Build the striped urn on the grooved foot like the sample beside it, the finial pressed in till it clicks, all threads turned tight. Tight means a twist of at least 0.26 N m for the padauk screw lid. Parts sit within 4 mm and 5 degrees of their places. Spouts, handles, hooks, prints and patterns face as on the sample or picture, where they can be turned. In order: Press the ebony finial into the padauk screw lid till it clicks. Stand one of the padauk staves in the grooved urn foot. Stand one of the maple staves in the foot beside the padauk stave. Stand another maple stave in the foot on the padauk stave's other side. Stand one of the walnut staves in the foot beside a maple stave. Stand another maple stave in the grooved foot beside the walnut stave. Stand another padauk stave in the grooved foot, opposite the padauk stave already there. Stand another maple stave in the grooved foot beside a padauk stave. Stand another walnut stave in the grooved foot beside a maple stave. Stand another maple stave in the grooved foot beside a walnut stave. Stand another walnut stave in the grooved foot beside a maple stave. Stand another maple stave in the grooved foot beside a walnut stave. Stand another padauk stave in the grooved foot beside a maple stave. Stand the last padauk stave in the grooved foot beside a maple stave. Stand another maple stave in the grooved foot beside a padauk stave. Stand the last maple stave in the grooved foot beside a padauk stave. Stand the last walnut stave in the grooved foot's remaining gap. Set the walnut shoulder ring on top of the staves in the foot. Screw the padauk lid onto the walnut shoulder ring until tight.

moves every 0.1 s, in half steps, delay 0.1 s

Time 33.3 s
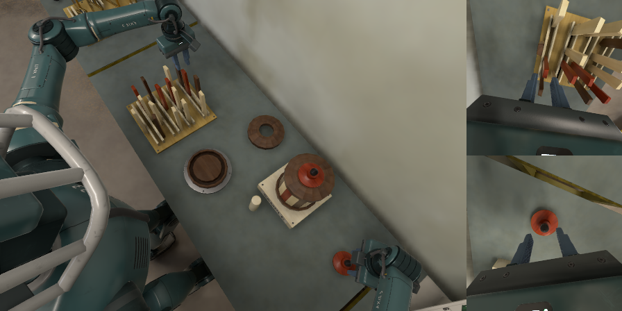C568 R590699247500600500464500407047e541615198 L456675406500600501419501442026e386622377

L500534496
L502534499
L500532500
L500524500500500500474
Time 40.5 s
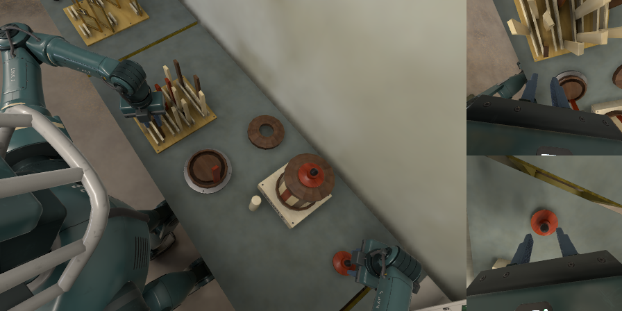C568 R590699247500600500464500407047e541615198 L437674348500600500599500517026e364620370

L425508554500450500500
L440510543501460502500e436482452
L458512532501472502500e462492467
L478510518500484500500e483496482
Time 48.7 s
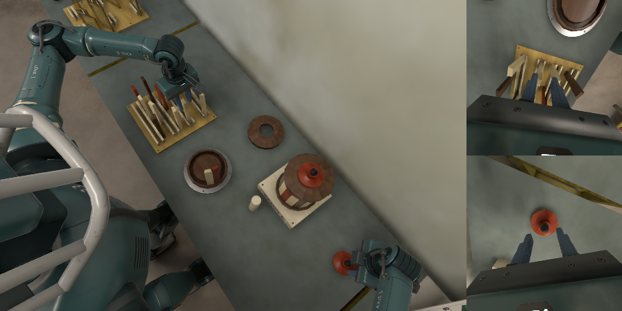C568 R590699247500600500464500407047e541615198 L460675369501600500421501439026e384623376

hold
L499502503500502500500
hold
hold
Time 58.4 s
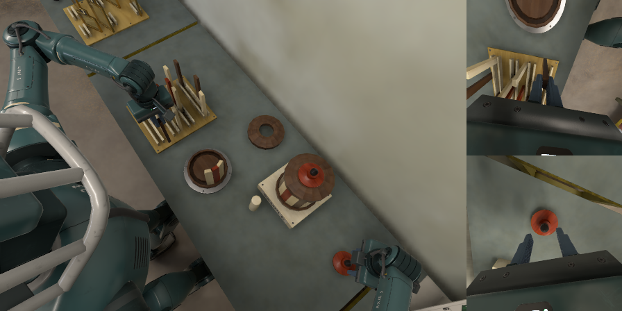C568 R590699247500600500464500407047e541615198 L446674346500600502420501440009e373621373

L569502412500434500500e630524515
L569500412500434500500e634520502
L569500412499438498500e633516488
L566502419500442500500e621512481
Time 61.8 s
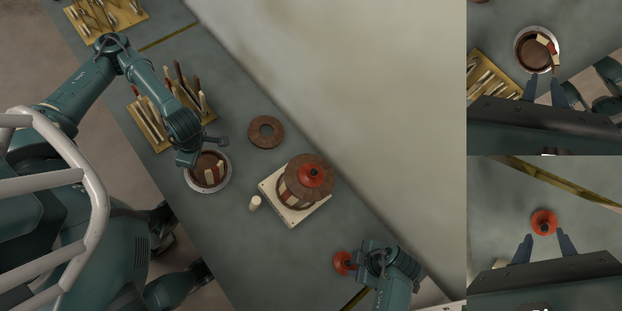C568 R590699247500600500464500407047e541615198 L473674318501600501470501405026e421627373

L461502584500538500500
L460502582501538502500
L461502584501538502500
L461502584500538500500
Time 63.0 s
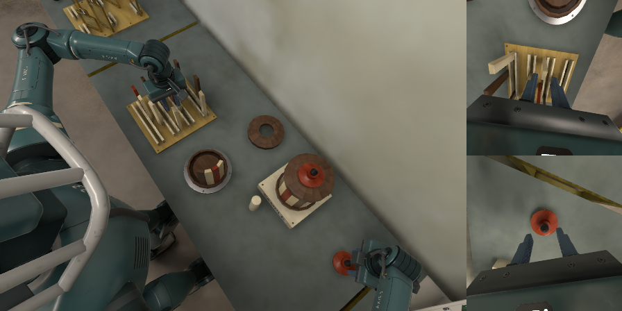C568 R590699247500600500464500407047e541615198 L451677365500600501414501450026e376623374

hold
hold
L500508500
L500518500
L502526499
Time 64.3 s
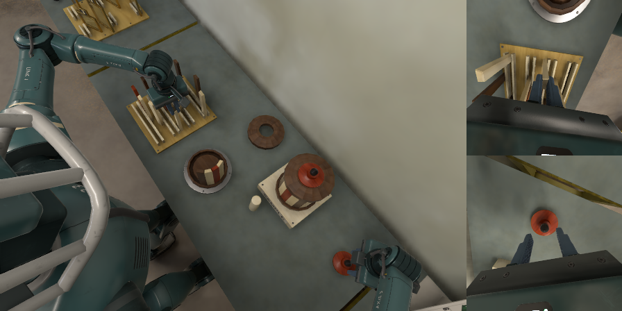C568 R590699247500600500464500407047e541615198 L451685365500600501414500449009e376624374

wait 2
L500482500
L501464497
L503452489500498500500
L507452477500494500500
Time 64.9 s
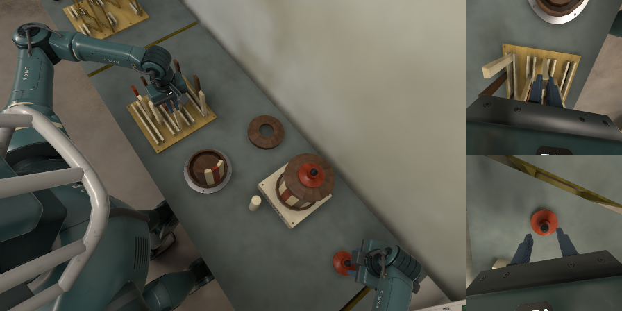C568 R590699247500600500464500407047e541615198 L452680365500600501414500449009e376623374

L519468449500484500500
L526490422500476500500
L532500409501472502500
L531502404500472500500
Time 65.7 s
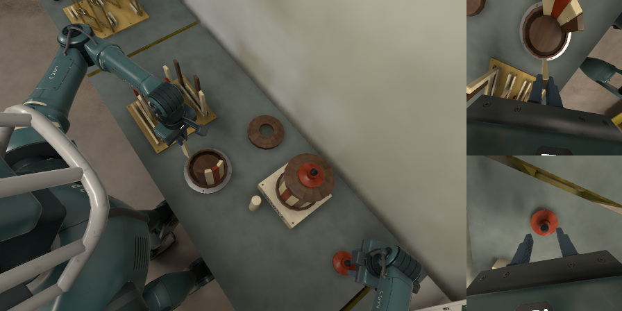C568 R590699247500600500464500407047e541615198 L463675330500600501437501422009e401625377

L527504428500482500500
L521504446500490500500
L517508458
L514508468499498498500
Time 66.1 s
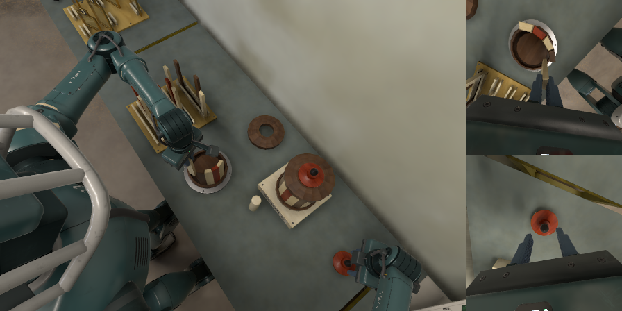C568 R590699247500600500464500407047e541615198 L468676315500600501447501415009e419627374

L509504483
hold
hold
hold
L506504499
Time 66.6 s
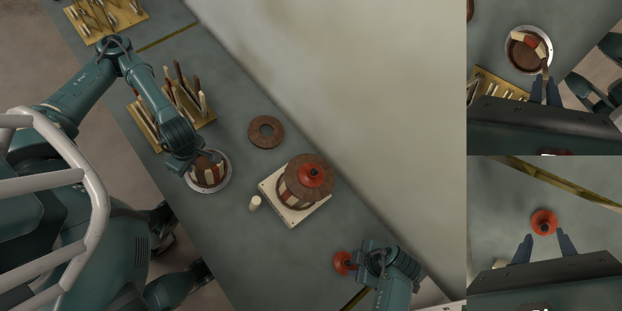C568 R590699247500600500464500407047e541615198 L470677312501600501447501415009e424628372

L511512496
L510518497
L504520500
L500520500
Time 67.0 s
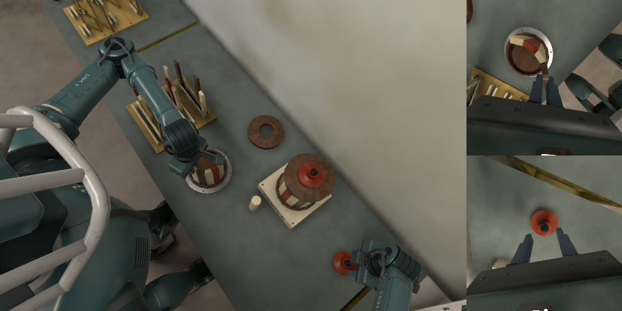C568 R590699247500600500464500407047e541615198 L472679312500600501447501415009e425630371

L500518500
L500512500
hold
hold
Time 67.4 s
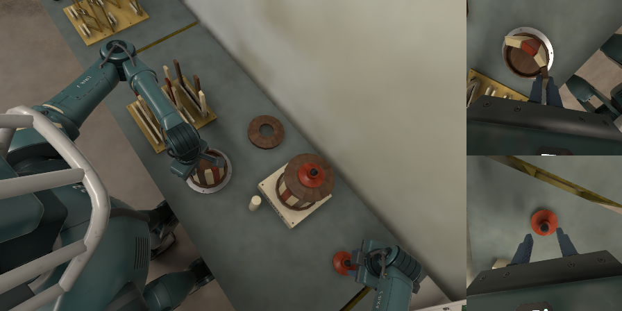C568 R590699247500600500464500407047e541615198 L472683312500600501447501415009e425632371

L500502500500500500517
hold
L500500500
hold
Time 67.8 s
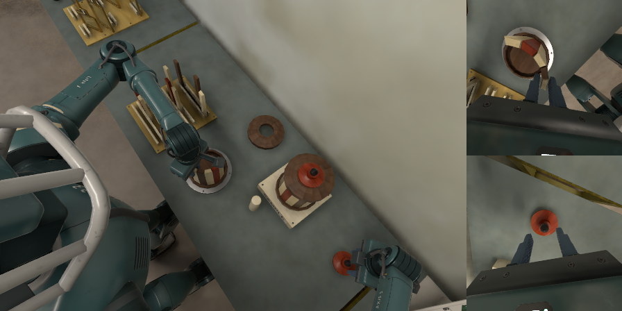C568 R590699247500600500464500407047e541615198 L472683312500600501447501415023e425632371

L500490500
L500474500
L498462504500502500500
L494462513500506500500
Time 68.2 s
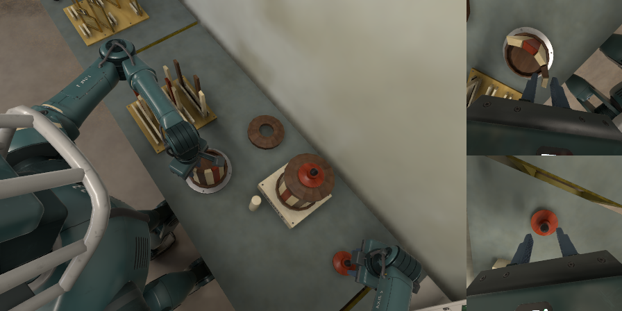C568 R590699247500600500464500407047e541615198 L472680312501600501447501415026e425630371

L483472534500508500500
L469486561500508500500
L459494580500508500500
L454498590498508501500
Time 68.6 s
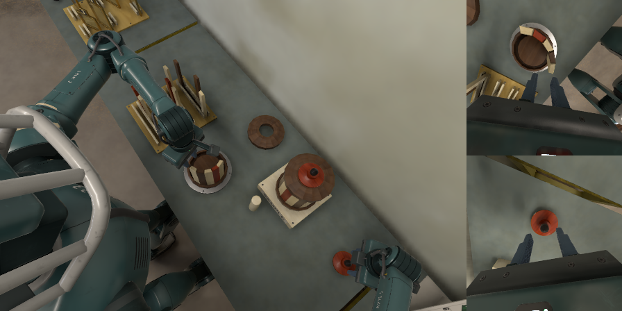C568 R590699247500600500464500407047e541615198 L468674319501600501443501418026e417627374

L455498592500508500500
L455496592500508500500
L453496593500510500500
L452498596500510500500
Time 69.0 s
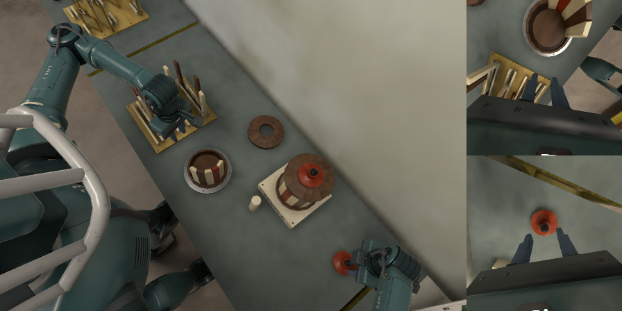C568 R590699247500600500464500407047e541615198 L458673339501600500438501422026e392624377

L455498592500510500500
L454498595502508499500
L456500594503508501500
L457504596501510502500
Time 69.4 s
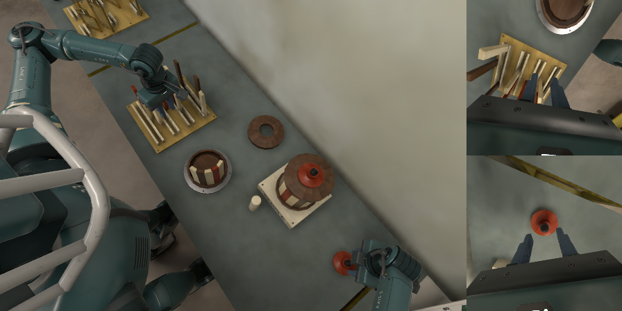C568 R590699247500600500464500407047e541615198 L448673361501600500433501426026e373622373

L460508594500508500500
L462512588502508499500
L469514570
L479514550500504500500
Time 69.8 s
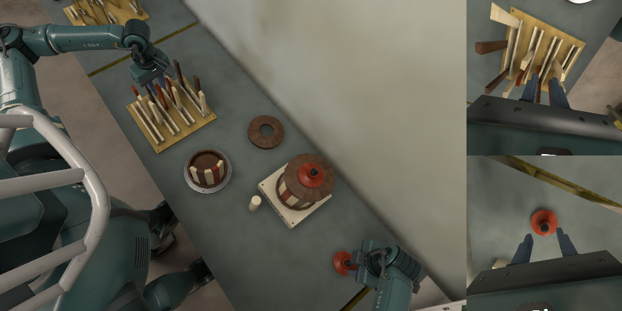C568 R590699247500600500464500407047e541615198 L438675381500600500428500431026e363620370

L487512529
L494506510
hold
L500500500
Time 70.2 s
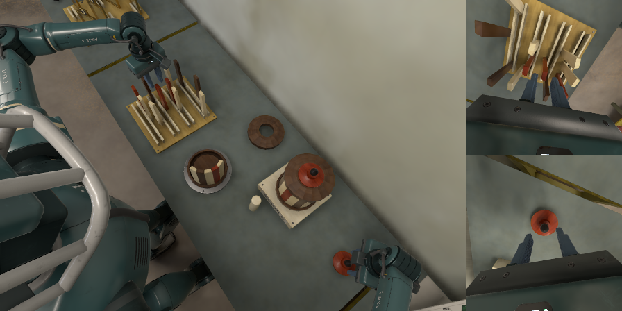C568 R590699247500600500464500407047e541615198 L435677388500600500427500432026e362620369

hold
L500504500
L500512500503502501500
L500522500
L500528500
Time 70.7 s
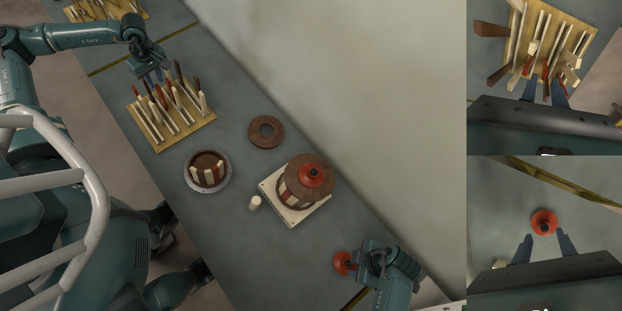C568 R590699247500600500464500407047e541615198 L435678388500600501426501432026e362620369

L500528500
L500524500
L500518500500500500474
L500510500
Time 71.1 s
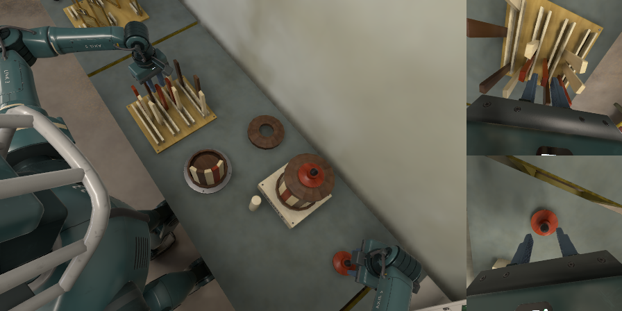C568 R590699247500600500464500407047e541615198 L435684388500600502426501433026e362621369

hold
hold
hold
hold
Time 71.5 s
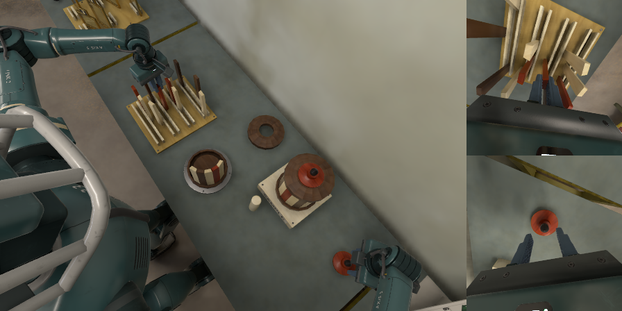C568 R590699247500600500464500407047e541615198 L435685388500600502426501433010e362621369

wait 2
L500482500
L502464499
L504452491
L509452476500502500500
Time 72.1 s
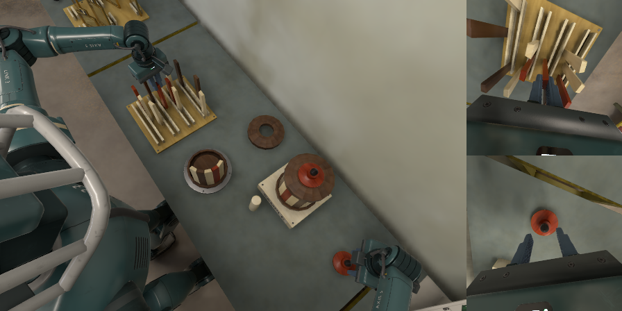C568 R590699247500600500464500407047e541615198 L435681388500600502426501433009e362621369

L521470450500504500500e511494507
L532488425500504500500e521498511
L538500412498504501500e530502515
L541502405498506501500
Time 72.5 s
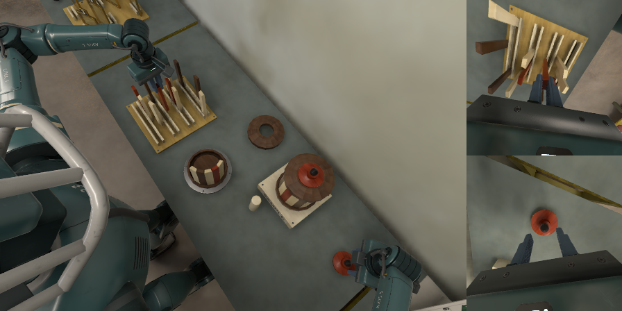C568 R590699247500600500464500407047e541615198 L439674378500600502425501434009e364620370

L540500406
L540500406500504500500
L540500406500506500500
L541502405498506501500
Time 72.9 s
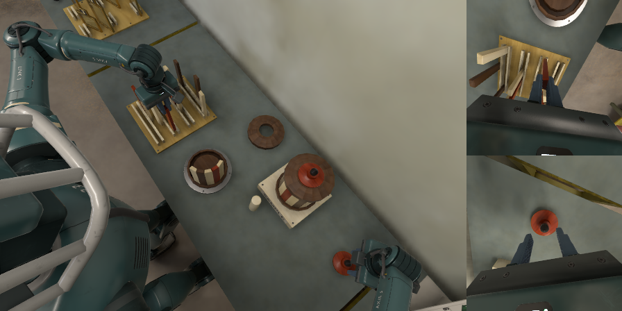C568 R590699247500600500464500407047e541615198 L448675357500600502423501437009e375622374

L540502406498504501500
L540500406499504498500e591508508
L540502411499506498500
L538502415
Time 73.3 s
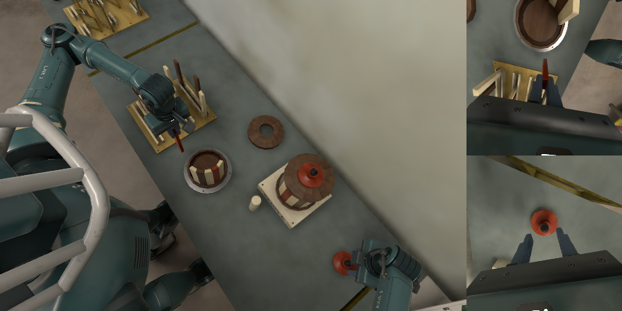C568 R590699247500600500464500407047e541615198 L457675336500600502420501440009e394625377

L529504431498502501500
L523506449
L519508461
L517506469
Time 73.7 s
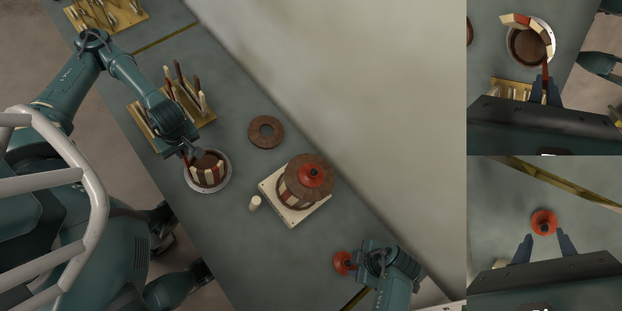C568 R590699247500600500464500407047e541615198 L464676321500600501419501442009e412627375

L510504482
hold
hold
hold
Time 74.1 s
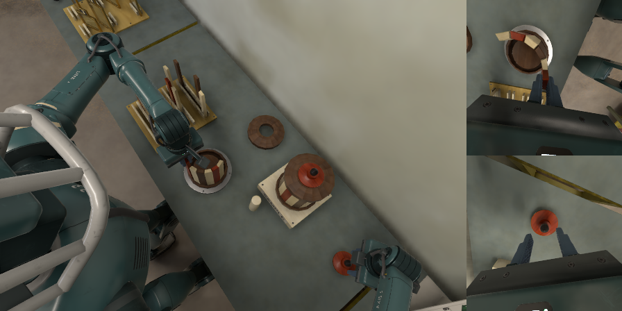C568 R590699247500600500464500407047e541615198 L466677316500600501419500441009e417629374

L503504498502502499500
L507508496501502497500
L507512496
L504514495
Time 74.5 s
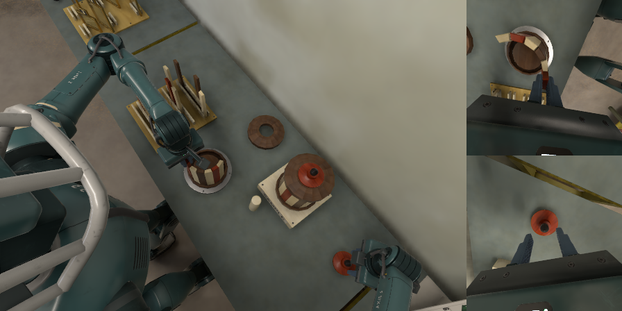C568 R590699247500600500464500407047e541615198 L467677316501600501418502442009e418629374

L503516498
L502516499
L500516500
L500514500
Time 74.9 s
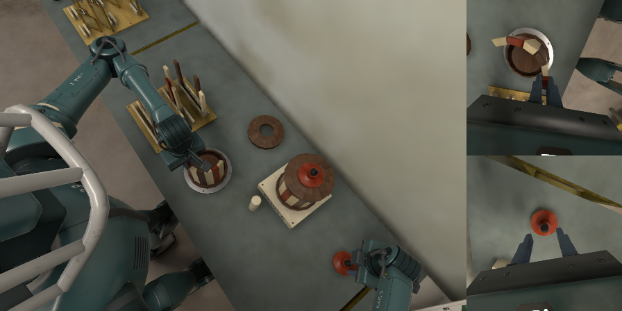C568 R590699247500600500464500407047e541615198 L468681315501600501418501442009e419631373

hold
hold
hold
L500502500500500500517
hold
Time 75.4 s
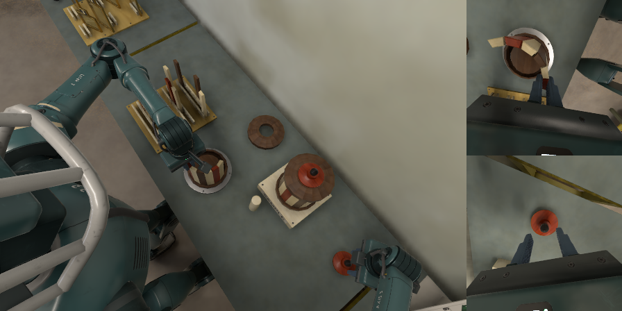C568 R590699247500600500464500407047e541615198 L468683315501600501418502442009e418632373

L500500500
hold
hold
hold
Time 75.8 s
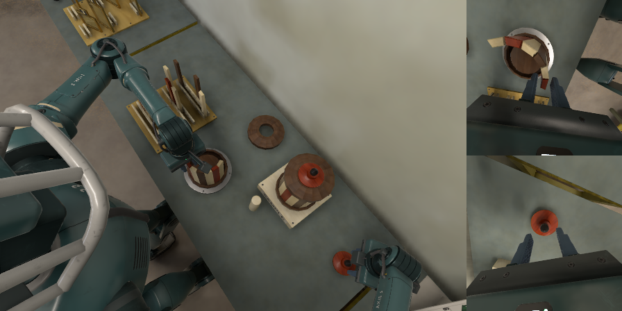C568 R590699247500600500464500407047e541615198 L468683315501600501418502442026e418632373

L500492500
L500476500
L498464508
L494458522
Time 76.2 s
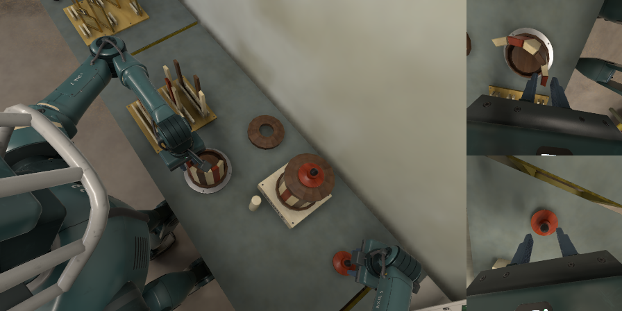C568 R590699247500600500464500407047e541615198 L468679315502600501418502442026e419631373

L487466545
L482484571
L477498590
L474502597
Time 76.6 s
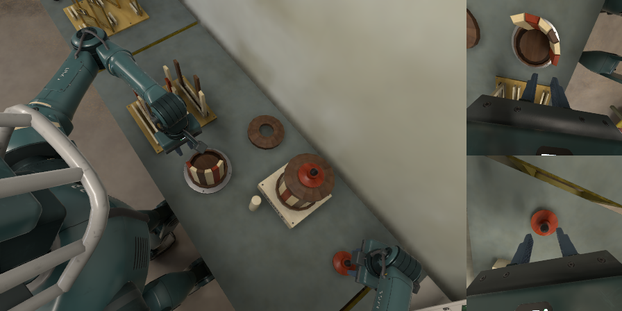C568 R590699247500600500464500407047e541615198 L465674328501600501418502442026e409627376

L474502597
L476502596500498500500
L476502596
L476502596
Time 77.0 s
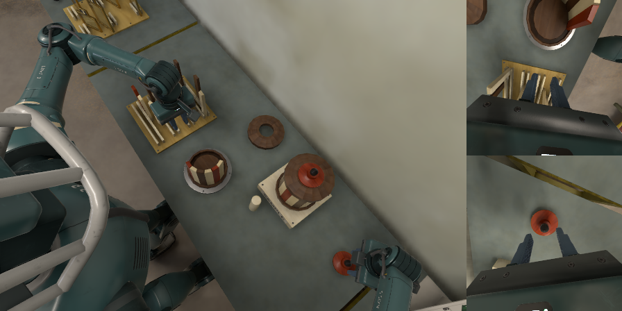C568 R590699247500600500464500407047e541615198 L459674350501600501419501442026e390625377

L475502599
L475502599
L475502594
L478506585
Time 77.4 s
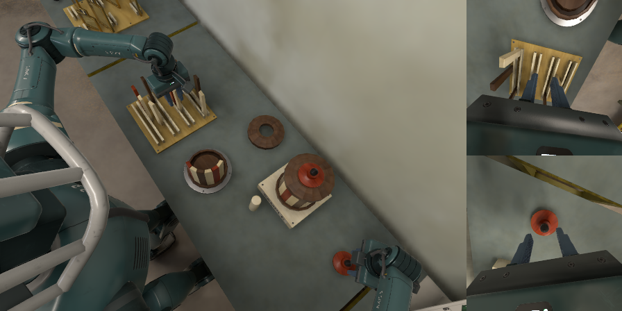C568 R590699247500600500464500407047e541615198 L453675371500600501419501442026e378623375

L483508573
L489510551
L492508530
hold
